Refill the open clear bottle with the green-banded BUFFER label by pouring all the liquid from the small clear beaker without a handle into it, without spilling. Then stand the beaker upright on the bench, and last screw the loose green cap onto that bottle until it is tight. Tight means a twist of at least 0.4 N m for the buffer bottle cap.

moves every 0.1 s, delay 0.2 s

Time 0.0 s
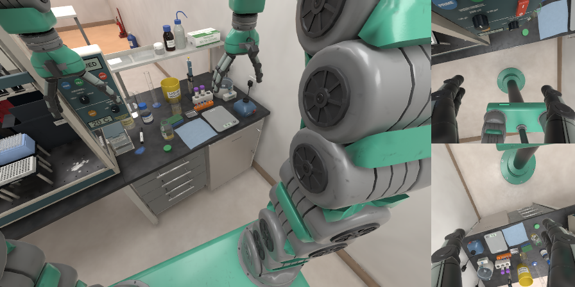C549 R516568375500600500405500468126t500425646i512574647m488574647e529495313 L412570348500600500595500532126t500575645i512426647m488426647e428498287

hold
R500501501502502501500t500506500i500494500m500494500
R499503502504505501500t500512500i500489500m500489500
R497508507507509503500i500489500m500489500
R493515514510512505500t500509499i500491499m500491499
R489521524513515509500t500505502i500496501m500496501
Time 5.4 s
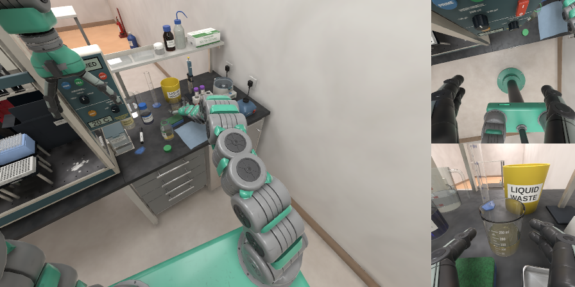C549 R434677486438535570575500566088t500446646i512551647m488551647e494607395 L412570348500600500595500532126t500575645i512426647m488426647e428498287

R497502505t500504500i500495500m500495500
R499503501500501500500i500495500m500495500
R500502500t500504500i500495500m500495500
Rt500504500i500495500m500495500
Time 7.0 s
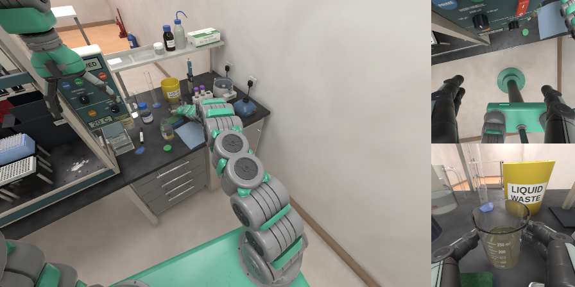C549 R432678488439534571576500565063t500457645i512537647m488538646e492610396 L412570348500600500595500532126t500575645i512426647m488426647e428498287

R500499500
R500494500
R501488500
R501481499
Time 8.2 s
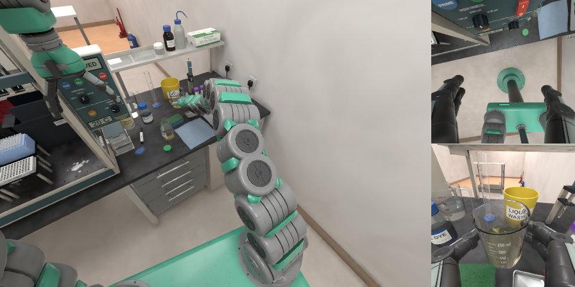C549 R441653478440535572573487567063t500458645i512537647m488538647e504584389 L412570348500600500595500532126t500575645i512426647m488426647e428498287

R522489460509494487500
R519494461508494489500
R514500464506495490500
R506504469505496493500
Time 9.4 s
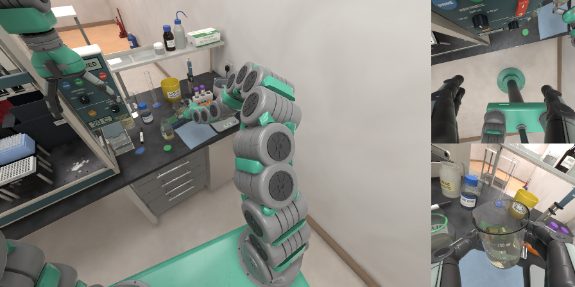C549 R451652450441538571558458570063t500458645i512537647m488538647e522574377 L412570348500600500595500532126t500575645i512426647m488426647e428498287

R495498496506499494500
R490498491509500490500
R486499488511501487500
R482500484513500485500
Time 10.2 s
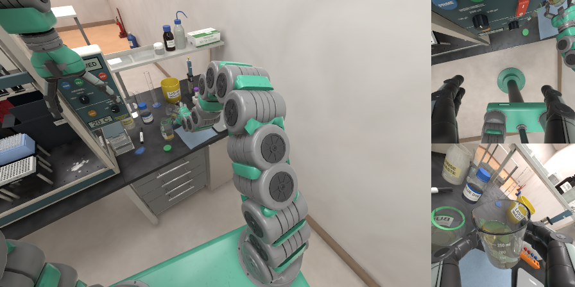C549 R442651443452535580540427556063t500458645i512537647m488538647e496569368 L412570348500600500595500532126t500575645i512426647m488426647e428498287

R497499497505500493500
R499499499504500495500
R499499499503500497500
R499499499503500497500
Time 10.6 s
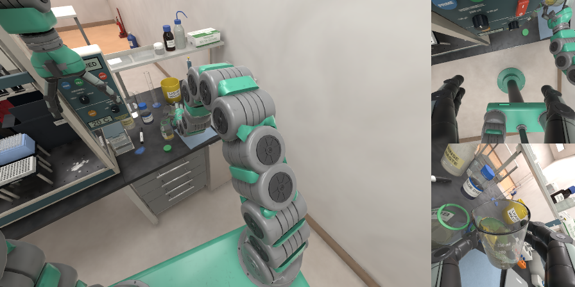C549 R441651441456533583531418549063t500458645i512537647m488538647e487569364 L412570348500600500595500532126t500575645i512426647m488426647e428498287

R500498500503500497500
R500498500503500497500
R500498500502500497500
R499499499502500497500
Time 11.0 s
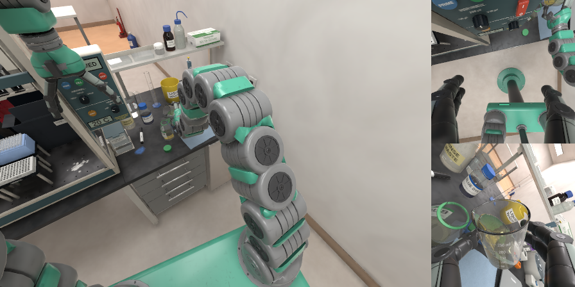C549 R441650441457531585528415545063t500458645i512537647m488538647e485570363 L412570348500600500595500532126t500575645i512426647m488426647e428498287

R499499499503500497500
R499499499503500497500
R500499500502501497500
R500499500502500497500
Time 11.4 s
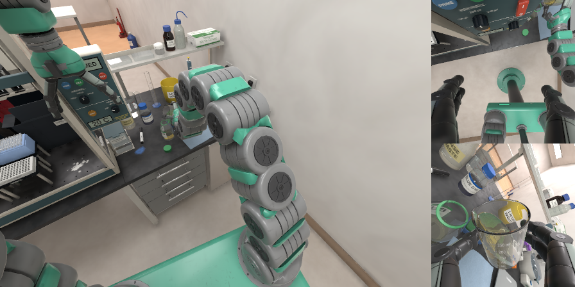C549 R440649441458530586524413542063t500458645i512537647m488538647e482570361 L412570348500600500595500532126t500575645i512426647m488426647e428498287

R500499499503500497500
R500498499503500497500
R499498499502500497500
R500498500502500497500
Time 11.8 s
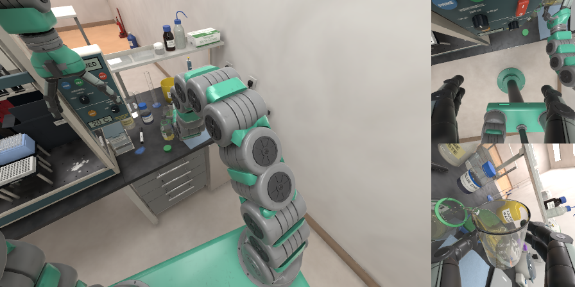C549 R440649441460528587521410539063t500458645i512537647m488538647e480570360 L412570348500600500595500532126t500575645i512426647m488426647e428498287

R500498500503500496500
R500498500503500496500
R500498499503500497500
R499499499502500497500
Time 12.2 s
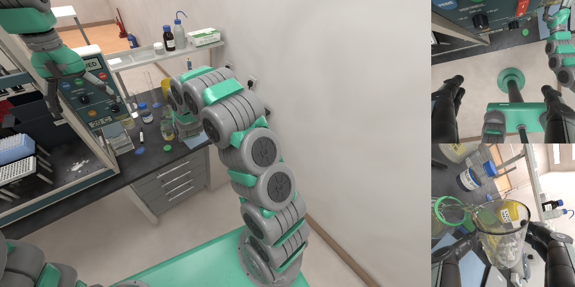C549 R440648441461527588516408535063t500458645i512537647m488538647e478570358 L412570348500600500595500532126t500575645i512426647m488426647e428498287

R499499499502500497500
R500498500503500497500
R500498500503500497500
R499498500503501497500
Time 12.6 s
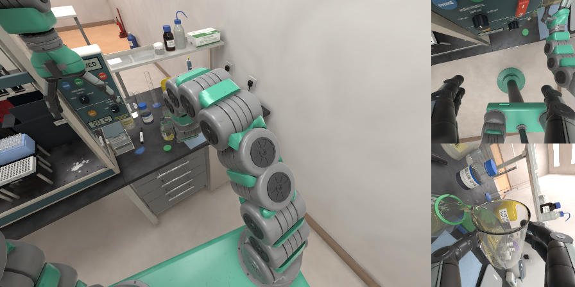C549 R440648441462526589512406532063t500458645i512537647m488538647e476571357 L412570348500600500595500532126t500575645i512426647m488426647e428498287

R499498499503501497500
R499498499503500497500
R500498499502500497500
R499498499502500497500
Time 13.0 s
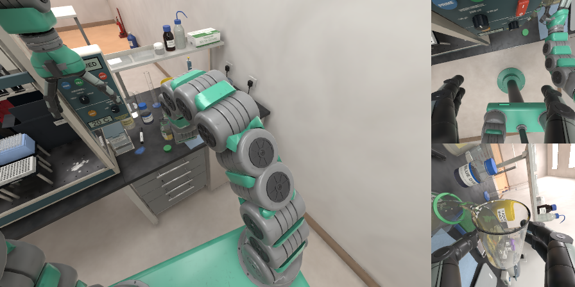C549 R440647441464524590508404528063t500458645i512537647m488538647e473572355 L412570348500600500595500532126t500575645i512426647m488426647e428498287

R499498499503500497500
R499498499503500497500
R499499499502500497500
R499499499502500497500
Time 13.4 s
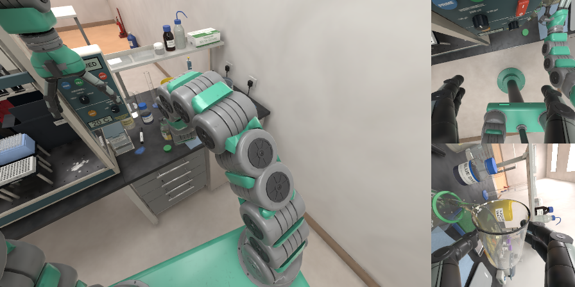C549 R440646440464522591504403525063t500458645i512537647m488538647e471572353 L412570348500600500595500532126t500575645i512426647m488426647e428498287

R499499499503500497500
R499499499503500497500
R499499499502500497500
R499498499502500497500
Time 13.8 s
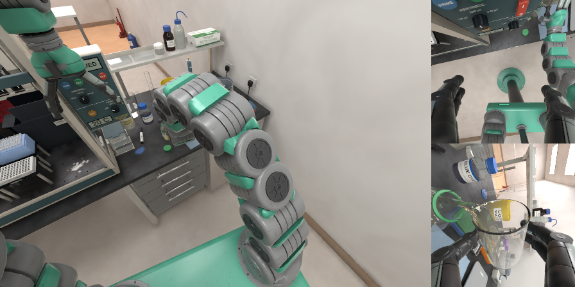C549 R439645440465520592500402521063t500458645i512537647m488538647e469573352 L412570348500600500595500532126t500575645i512426647m488426647e428498287

R499498499503500497500
R499499499503500496500
R500499499502500496500
R499498499502500497500
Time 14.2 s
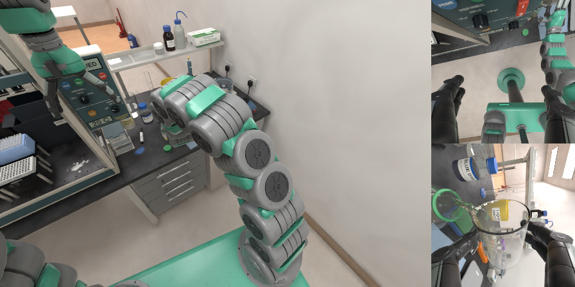C549 R439645440466518592495402518063t500458645i512537647m488538647e467574350 L412570348500600500595500532126t500575645i512426647m488426647e428498287

R499498499503500497500
R499499499503500497500
R499499499503500497500
R497498498503500496500
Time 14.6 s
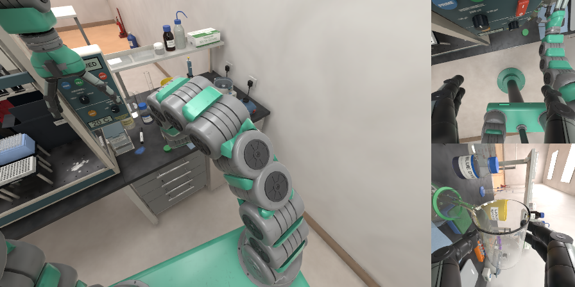C549 R438644439467517593490401514063t500458645i512537647m488538647e466575349 L412570348500600500595500532126t500575645i512426647m488426647e428498287

R497497498504500495500
R497497497505500494500
R496497496506500493500
R495497496507500492500
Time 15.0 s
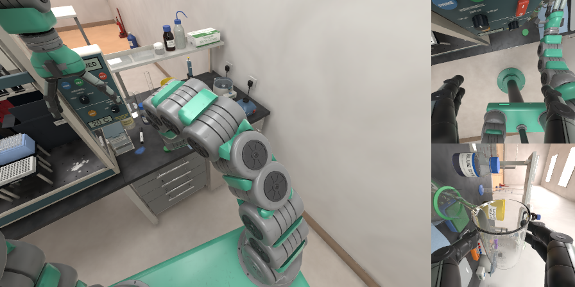C549 R437643438468514594483402509063t500458645i512537647m488538647e463576347 L412570348500600500595500532126t500575645i512426647m488426647e428498287

R495496496508500492500
R496497497508500492500
R497497497506501493500e489509490
R498498498504501495500
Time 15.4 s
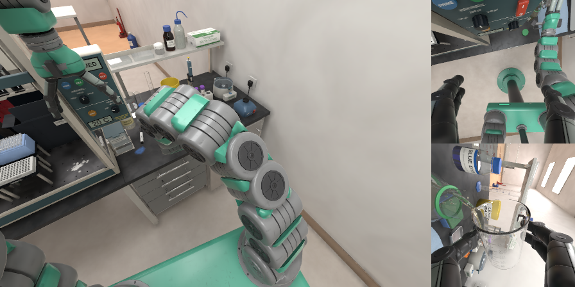C549 R435642437469508595472404498063t500458645i512537647m488538647e459580343 L412570348500600500595500532126t500575645i512426647m488426647e428498287

hold
hold
hold
hold
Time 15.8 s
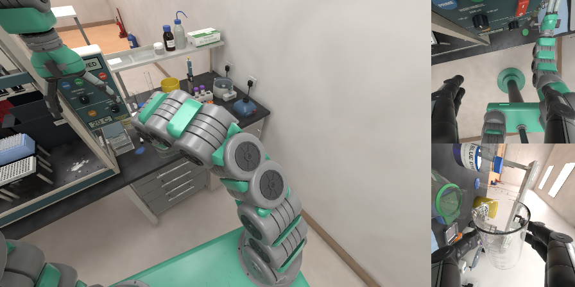C549 R435641436470506595468405495063t500458645i512537647m488538647e456581341 L412570348500600500595500532126t500575645i512426647m488426647e428498287

hold
hold
hold
hold
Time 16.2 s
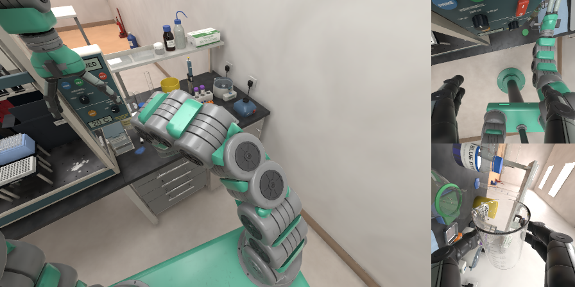C549 R435641436470506595468405495063t500458645i512537647m488538647e456581341 L412570348500600500595500532126t500575645i512426647m488426647e428498287

hold
hold
hold
hold
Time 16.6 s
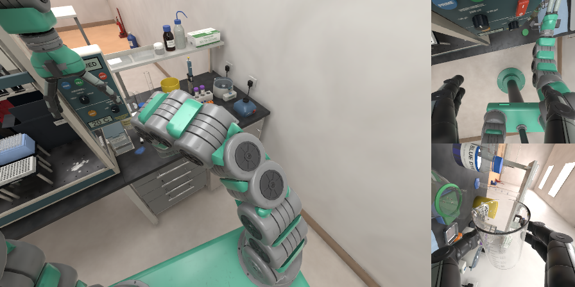C549 R435641436470506595468405495063t500458645i512537647m488538647e456581341 L412570348500600500595500532126t500575645i512426647m488426647e428498287

hold
hold
hold
hold
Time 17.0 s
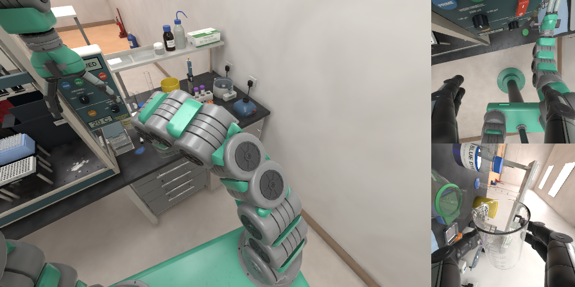C549 R435641436470506595468405495063t500458645i512537647m488538647e456581341 L412570348500600500595500532126t500575645i512426647m488426647e428498287

hold
hold
R501499501498500503500
R503497503496500505500
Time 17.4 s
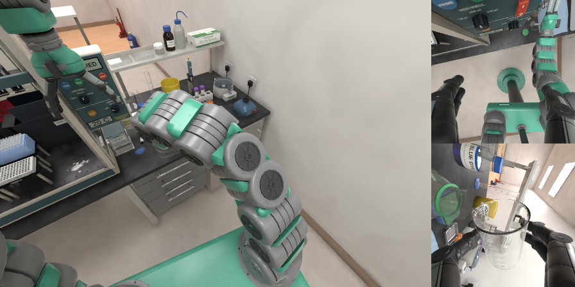C549 R435641436470506595468405495063t500458645i512537647m488538647e456581341 L412570348500600500595500532126t500575645i512426647m488426647e428498287

R505496506493500509500
R506496510491501512500
R507497515489501516500
R507497520486501519500
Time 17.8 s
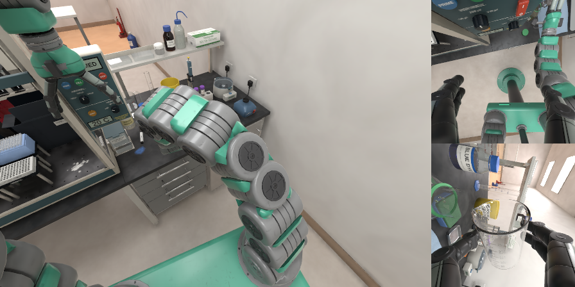C549 R437640439470510595480402504063t500458645i512537647m488538647e461576344 L412570348500600500595500532126t500575645i512426647m488426647e428498287

R507499525484501521500
R506501529484501522500
R504502531484502523500
R503505531484501523500
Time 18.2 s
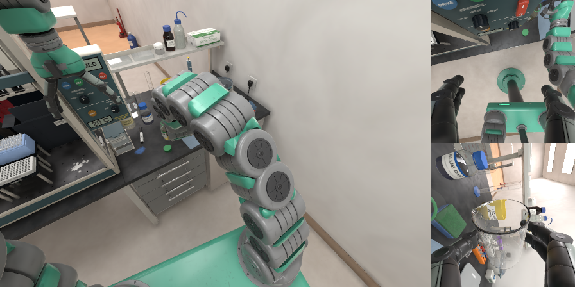C549 R439640449467520592509403525063t500458645i512537647m488538647e473570356 L412570348500600500595500532126t500575645i512426647m488426647e428498287

R501506532484501522500
R500508532484501522500
R498509531484501522500
R496509531484501523500
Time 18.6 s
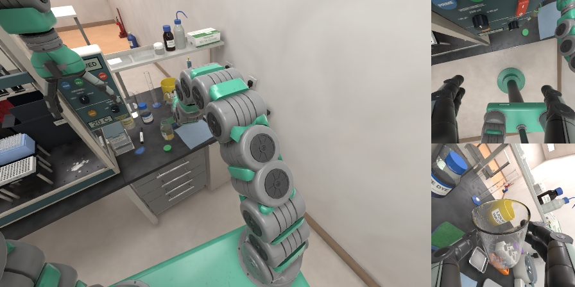C549 R440643462461530587539420545063t500458645i512537647m488538647e486570371 L412570348500600500595500532126t500575645i512426647m488426647e428498287

R495514529484501523500
R494516529484501522500
R494517527485501522500
R494519524485502521500
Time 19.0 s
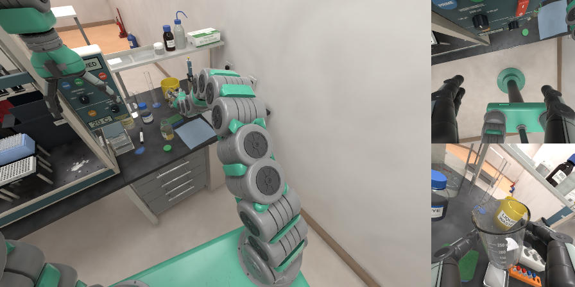C549 R438648474452535581562448559063t500458645i512537647m488538647e495578382 L412570348500600500595500532126t500575645i512426647m488426647e428498287

R492525521485502521500
R490528520485501521500
R490536517486501519500
R491539513490501515500
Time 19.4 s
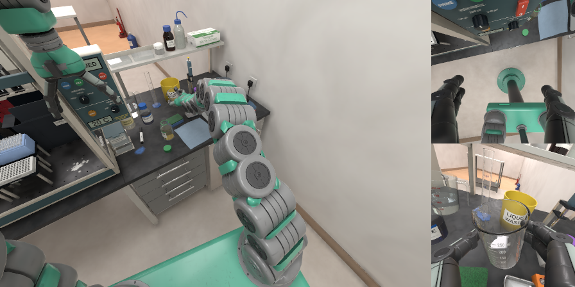C549 R435657484444536574574482565063t500458645i512537647m488538647e494589391 L412570348500600500595500532126t500575645i512426647m488426647e428498287

R493537508494500509500
R496530503
R497523500 L500500500
R499515500
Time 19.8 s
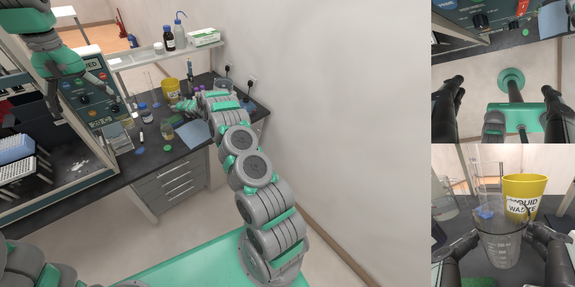C549 R433672488439535571576500565063t500458645i512537647m488538647e493604397 L412570348500600500595500532126t500575645i512426647m488426647e428498287

R499510500
R499508500t500528494i500478495m500478495
R500506500t500512499i500490499m500491499
R500504499t500499500i500501500m500501500
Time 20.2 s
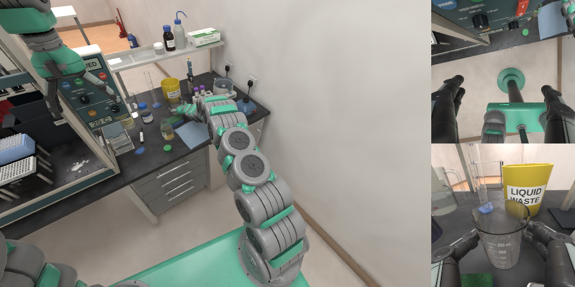C549 R432677488439535571576500565063t500458645i512537647m488538647e492608397 L412570348500600500595500532126t500575645i512426647m488426647e428498287

Rt500499500m500501500
R500502500t500499500i500502500m500502500
Rt500499500i500502500m500502500
Rt500496500i500505500m500505500
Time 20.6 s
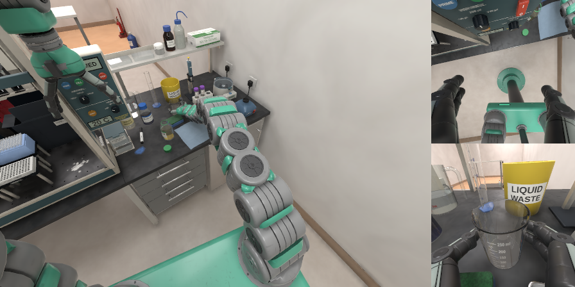C549 R432678488439535571576500565068t500455645i512539647m488540647e492609397 L412570348500600500595500532126t500575645i512426647m488426647e428498287

Rt500490500i500511500m500510500
Rt500486500i500516500m500515500
Rt500490500
Rt500495500
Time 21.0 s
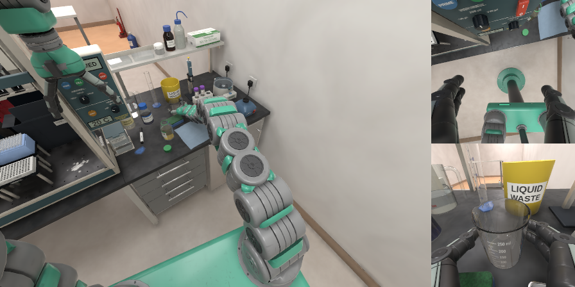C549 R432678488439535571576500565085t500447646i512549647m488549647e492609397 L412570348500600500595500532126t500575645i512426647m488426647e428498287

hold
hold
hold
R503496497
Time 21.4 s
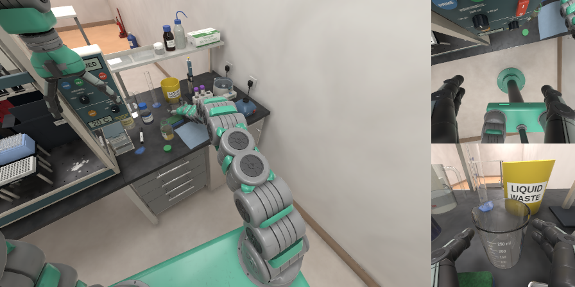C549 R432678488439535571576500565097t500442646i512556647m488556647e492609397 L412570348500600500595500532126t500575645i512426647m488426647e428498287

R506491493
R508483489
R509475486501501500500
R511467480503503495500
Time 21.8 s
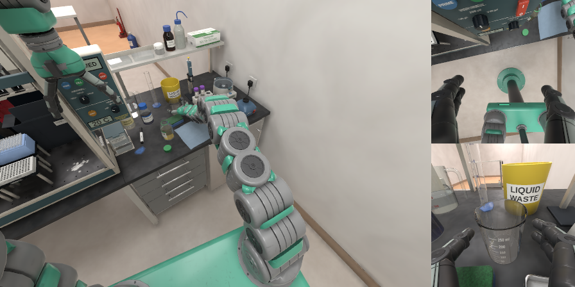C549 R435675486439535571576500565098t500442646i512557647m488556647e494605396 L412570348500600500595500532126t500575645i512426647m488426647e428498287

R511464476505504489500
R506465475504503485500
R503471476501503482500
R502475476499502481500t500503500i500499500m500499500
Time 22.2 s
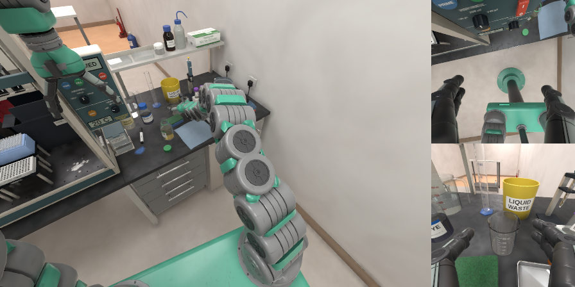C549 R439661477447537576578487561098t500442646i512557647m488557647e497587388 L412570348500600500595500532126t500575645i512426647m488426647e428498287

R501478478498501482500t500509500i500494500m500494500
R501483483498499485500t500513500i500488500m500488500
R500486484497498486500
R500487484497498487500t500502500i500497500m500497500
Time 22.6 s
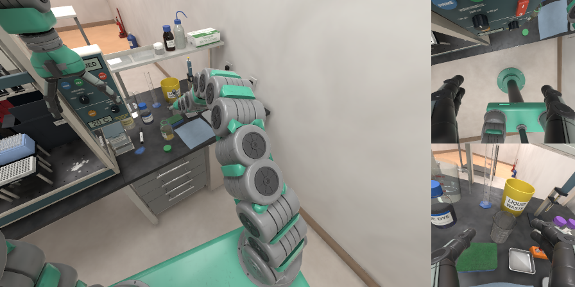C549 R440652468459550576574469560085t500449646i512552647m488552647e493571379 L411570348500600500595500532126t500575645i512426647m488426647e428498287

R500487484497498487500t500492500i500499500m500499500
R500486480496495485500t500497500i500498500m500498500
R499483473494490480500t500501500i500497500
R499483466492485475500t500506500
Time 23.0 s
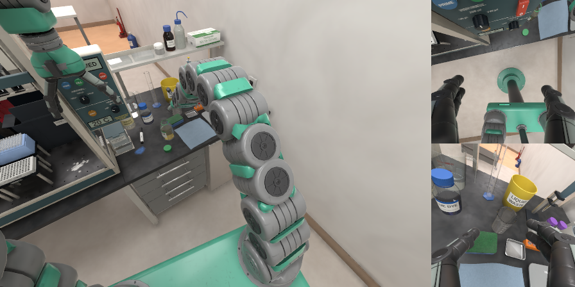C549 R440647460466560572564458565081t500448646i512547647m488547647e484560370 L412570348500600500595500532126t500575645i512426647m488426647e428498287

R499486463490481474500t500510500i500494500m500494500
R498488462489478475500t500500499i500499500m500499500
R497491463489475476500t500501500i500498500m500498500
R496495465489474478500i500502500m500502500
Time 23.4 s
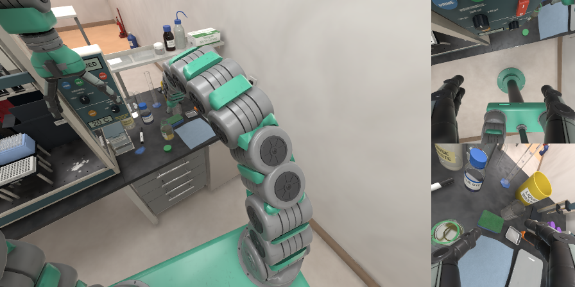C549 R440642445474578557529450582069t500456646i512542647m488542647e480549360 L412570348500600500595500532126t500575645i512426647m488426647e428498287

R496500467489472480500
R496504467489471481500
R495507469489470483500
R494510471489470484500
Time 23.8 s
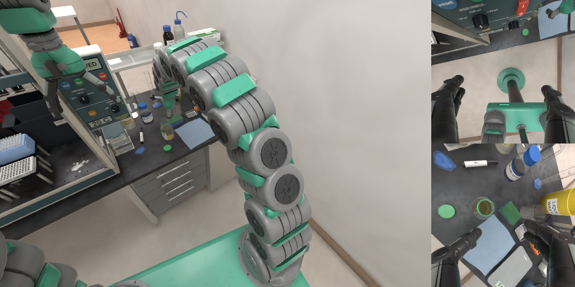C549 R438642430481592536481461590072t500455646i512544647m488544647e479544359 L412570348500600500595500532126t500575645i512426647m488426647e428498287

R495515472489469485500
R494517474489469487500
R494520477489468489500
R494525478490468490500
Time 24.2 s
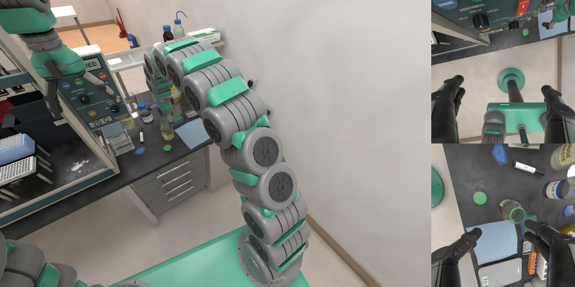C549 R436647418490598515438482576072t500455646i512544647m488544647e474546362 L412570348500600500595500532126t500575645i512426647m488426647e428498287

R493529480492469491500
R494529484494472493500
R495530489496475497500
R497528492498480499500
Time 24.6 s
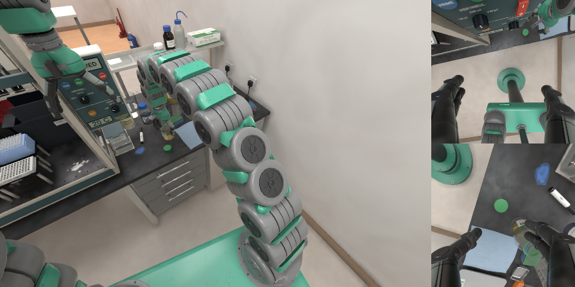C549 R433658409499600502410499543072t500455646i512544647m488544647e467555366 L412570348500600500595500532126t500575645i512426647m488426647e428498287

R498521495500485500500
R499513498501490500500
R500506500500495500500
hold
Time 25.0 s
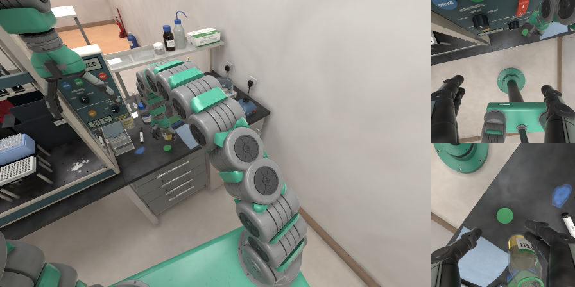C549 R433667407500600500402500521072t500455646i512544647m488544647e465560367 L412570348500600500595500532126t500575645i512426647m488426647e428498287

hold
R499503499
R498508499
R498515498
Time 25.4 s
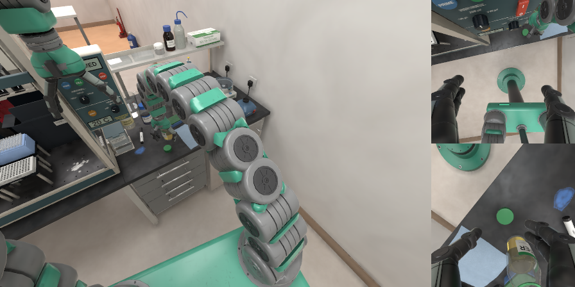C549 R433668407500600500402501519072t500455646i512544647m488544647e464561367 L412570348500600500595500532126t500575645i512426647m488426647e428498287

R498521498t500502500i500497500m500497500
R498526499t500505500i500495500m500495500
R499527500
R500524500t500505500i500495500m500495500
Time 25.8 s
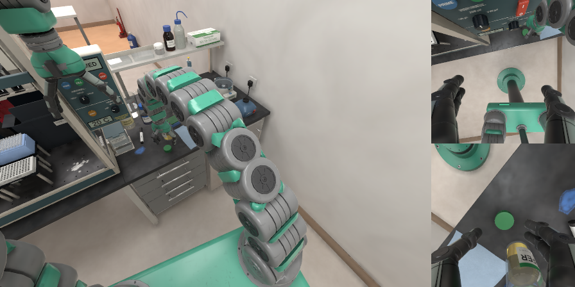C549 R432676406501600499402501519069t500456646i512542647m488542647e462566368 L412570348500600500595500532126t500575645i512426647m488426647e428498287

R500519499t500505500i500495500m500495500
R500514499t500505500i500495500m500495500
R500509500t500505500i500495500m500495500
R500505500t500505500i500495500m500495500
